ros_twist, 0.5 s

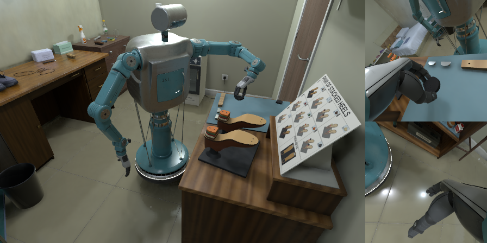R 107 -384 426, -49 -14 -86, 86 4 -50, 96, tips 15 -12 123, 21 106 124, 4 106 125. L 436 341 864, 0 0 -100, 4 100 0, 37, tips 15 -18 124, 24 -70 125, 6 -70 125. Base. Camera 1152 -711 1476, -65 52 -55, 62 78 1

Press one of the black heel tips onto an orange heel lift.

right_twist: {linear: {x: 0.000, y: 0.000, z: 0.000}, angular: {x: 0.00, y: 0.00, z: 0.00}}
right_gripper: {position: 0.096}
right_thumb: {thumb_x: 0.000, thumb_y: 0.000, thumb_z: 0.000}
right_index: {index_x: 0.000, index_y: 0.000, index_z: 0.000}
right_middle: {middle_x: 0.000, middle_y: 0.000, middle_z: 0.000}
left_twist: {linear: {x: 0.117, y: -0.219, z: 0.107}, angular: {x: -0.01, y: 0.00, z: 0.39}}
left_gripper: {position: 0.022}
left_thumb: {thumb_x: 0.000, thumb_y: 0.000, thumb_z: 0.000}
left_index: {index_x: 0.000, index_y: 0.000, index_z: 0.000}
left_middle: {middle_x: 0.000, middle_y: 0.000, middle_z: 0.000}
cmd_vel: {linear: {x: 0.000, y: 0.000}, angular: {z: 0.000}}
